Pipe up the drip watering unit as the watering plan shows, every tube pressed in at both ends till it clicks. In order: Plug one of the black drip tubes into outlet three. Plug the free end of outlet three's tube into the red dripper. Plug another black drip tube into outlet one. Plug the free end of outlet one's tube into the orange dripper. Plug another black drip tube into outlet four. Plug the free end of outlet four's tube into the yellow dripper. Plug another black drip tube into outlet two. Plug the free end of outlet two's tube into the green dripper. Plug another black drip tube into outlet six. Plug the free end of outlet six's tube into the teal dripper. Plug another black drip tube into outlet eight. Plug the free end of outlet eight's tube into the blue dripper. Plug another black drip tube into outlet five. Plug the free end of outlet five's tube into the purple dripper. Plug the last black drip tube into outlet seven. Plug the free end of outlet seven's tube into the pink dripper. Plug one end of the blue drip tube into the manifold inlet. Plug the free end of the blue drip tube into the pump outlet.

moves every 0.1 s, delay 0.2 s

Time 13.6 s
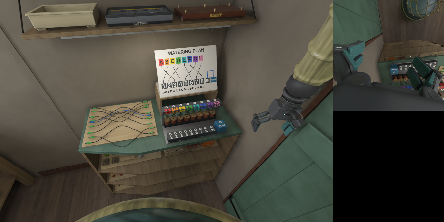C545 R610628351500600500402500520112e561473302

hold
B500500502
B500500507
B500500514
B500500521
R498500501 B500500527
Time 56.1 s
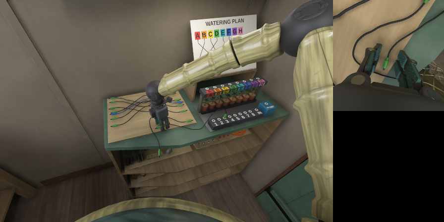C545 R496655384510599506549500413045e581529344

hold
R500500499501500500460
R500500500500500500460
R500500500500499500460
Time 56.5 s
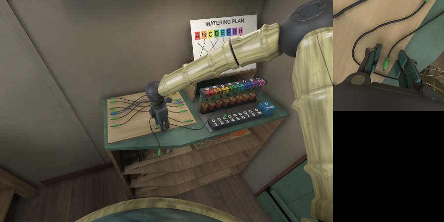C545 R496656384510599507549501413042e581529344

R500502501500500500478
R500501500
hold
hold
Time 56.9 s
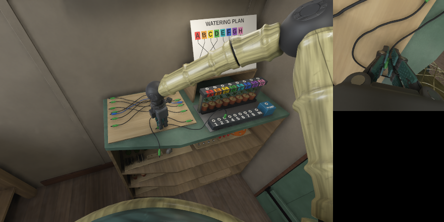C545 R496655384510599506550500413011e582529344

hold
hold
hold
hold
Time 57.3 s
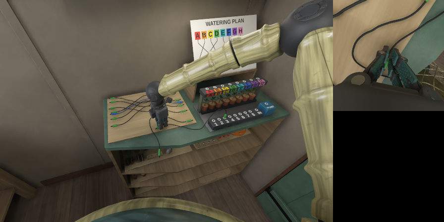C545 R496655383510599506550500413011e582529344

R502487501504496502500
R504473502507492504500
R510465500510489505500
R516465499512488505500
R521469500513487504500
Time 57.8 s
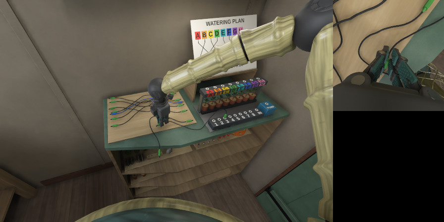C545 R498646384504599516558511419011e588521338

R525473500513487503500
R528477499513487502500e538484473
R530479497514488501500e539487473
R530479497514488501500e539490472
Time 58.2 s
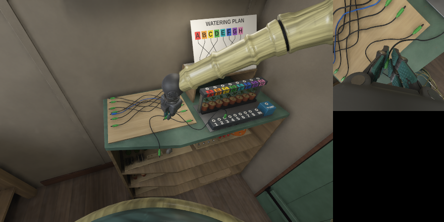C545 R510633383493592538573531439011e604511327

R529479498514488501500e541494470
R529481498514488501500
R530480498514488500500
R531481498514488500500
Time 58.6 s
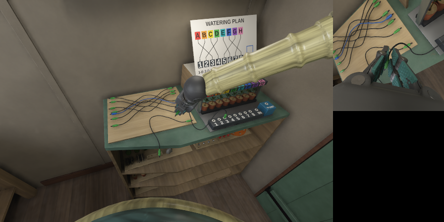C545 R523623382483582554582543462011e622509313

R531482500515488500500
R531483502516489499500
R532484504516491497500
R532486506516492496500
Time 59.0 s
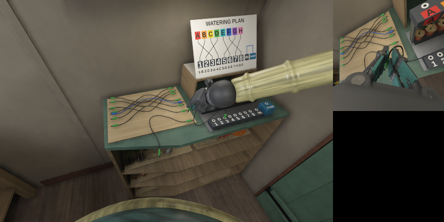C545 R537616382473568568587547487011e643514298

R532487509517492496500
R531489511517494495500
R531491513517495494500
R527493515517496493500
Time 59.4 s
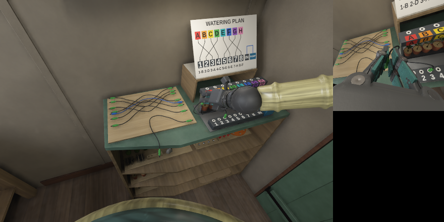C545 R550610386469552580591541508011e659526285

R522494516518497493500
R517496519518499493500
R512497522518500493500
R504498525518500492500
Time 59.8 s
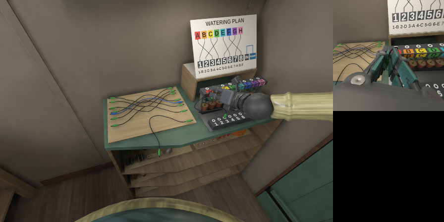C545 R560607394470533590594527521011e668540280

R497499526518501492500
R491500528517502493500
R487501529516503493500
R487501527514503494500e483514534
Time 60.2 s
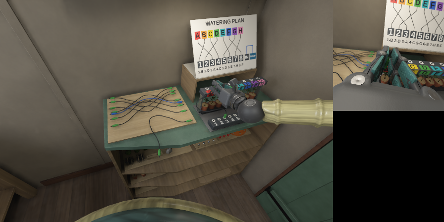C545 R559607406475512596596510524011e666551289

R489501522512502495500e484511528
R492500516507501497500
R495500511
R498499506501500500500
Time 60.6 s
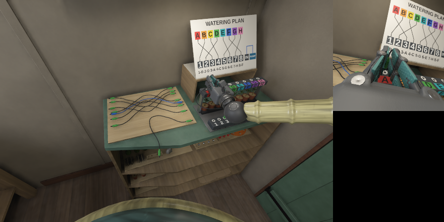C545 R555607414477500597597500523011e660555300

hold
hold
hold
R501503501
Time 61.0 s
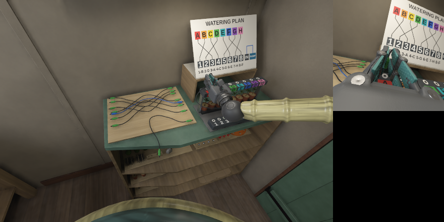C545 R555607415477500597597500523011e660556301

R503506501
R504507501500501499500
R503507500
R501506500
R500506500
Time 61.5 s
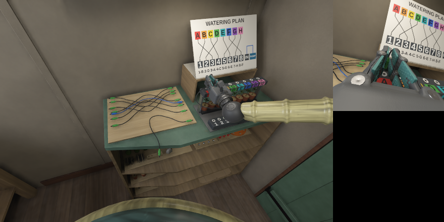C545 R556610416478500598598500522011e660557302

R500505500
R500505500
R499507500499500500500
R499509501
